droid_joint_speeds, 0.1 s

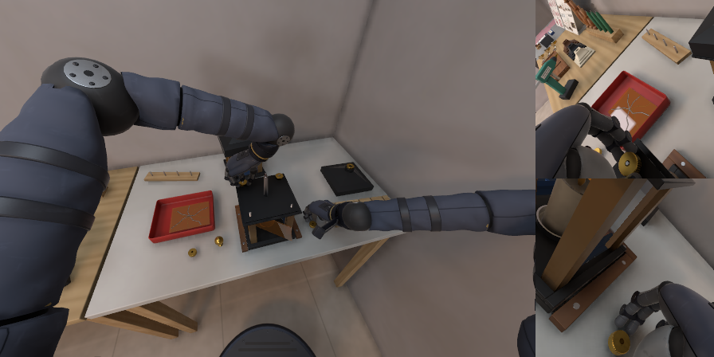R joints 89 52 -123 120 27 -42 73, 479 -164 16, 4 -1 -100, 89 46 3, 33, tips 15 23 125, 24 71 125, 6 71 125, -10 40 66, -21 39 59. L joints 113 4 -122 83 103 -99 156, 530 78 179, 1 0 -100, -5 -100 0, 18, tips 15 -30 124, 24 -63 125, 6 -62 124, -10 -43 56, -22 -42 51. Torso joints 696. Base. Head 0 45. Camera 131 0 590, 71 0 -70, 0 -100 0

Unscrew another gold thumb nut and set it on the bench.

[0.00, 0.01, 0.00, 0.01, 0.00, -0.01, 0.00, 0.66, 0.000, 0.000, 0.000, 0.000, 0.000, 0.000, 0.000, 0.000, 0.000, 0.000, 0.000, 0.000, 0.000, 0.000, 0.000, -0.13, -0.14, -0.08, -0.65, 0.67, -0.27, 0.83, 0.97, -0.005, 0.043, 0.010, 0.003, -0.013, 0.003, 0.001, -0.010, 0.005, 0.000, 0.000, 0.000, 0.000, 0.000, 0.000, -0.001, 0.000, 0.000, 0.00, 0.00, 0.00]
